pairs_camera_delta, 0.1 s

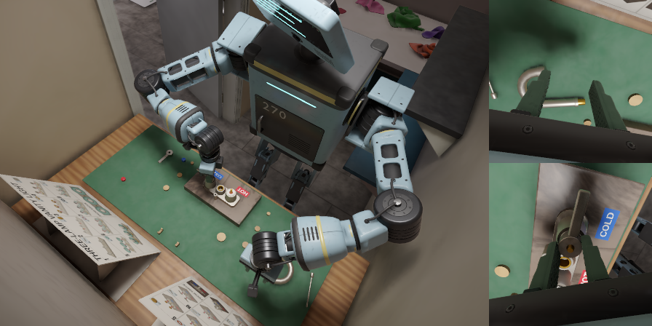R -127 48 1110, -7 59 81, 16 -79 59, 28. L 38 331 896, -8 58 81, -84 -48 26, 50. Base. Camera 1058, 7 -58 -81

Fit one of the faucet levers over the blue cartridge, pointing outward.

R: grip=+15 | L: position x=+0 y=+0 z=-1 rotation rx=-0.1 ry=-0.1 rz=+0.0 | base forward=+0 left=+0 turn_left=+0.0
